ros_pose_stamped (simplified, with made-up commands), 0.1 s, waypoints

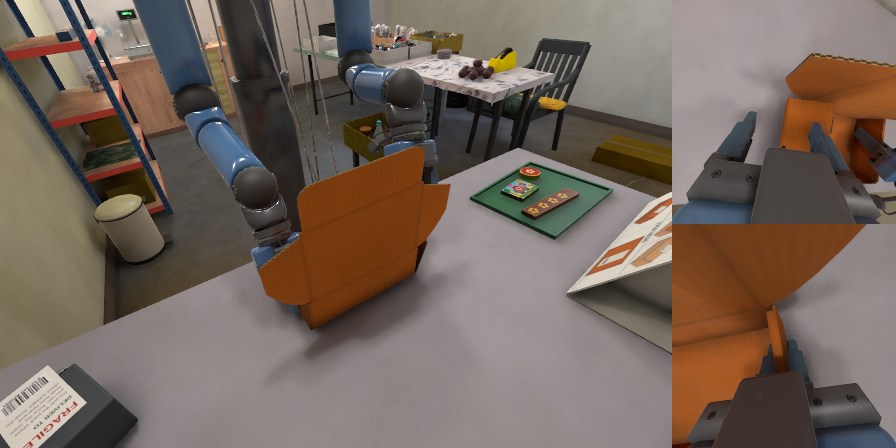R 515 -197 28, 54 -1 -84, -1 -100 0, 14. L 503 81 124, 49 -21 -85, 2 -97 24, 76. Base. Camera 892 -288 495, -71 34 -61, 49 87 -9
right_pose: {position: {x: 0.5148, y: -0.1973, z: 0.0280}, orientation: {x: 0.960, y: -0.005, z: 0.280, w: 0.003}}
right_gripper: {position: 0.0144}
left_pose: {position: {x: 0.5026, y: 0.0808, z: 0.1240}, orientation: {x: 0.961, y: 0.039, z: 0.249, w: 0.117}}
left_gripper: {position: 0.0758}
base: {forward: 0.0000, left: 0.0000, turn_left: 0.000}

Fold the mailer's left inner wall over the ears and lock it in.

right_pose: {position: {x: 0.5172, y: -0.1980, z: 0.0196}, orientation: {x: 0.957, y: -0.001, z: 0.291, w: 0.000}}
right_gripper: {position: 0.0133}
left_pose: {position: {x: 0.5086, y: 0.0423, z: 0.0992}, orientation: {x: 0.959, y: 0.044, z: 0.240, w: 0.143}}
base: {forward: -0.0003, left: 0.0003, turn_left: 0.001}
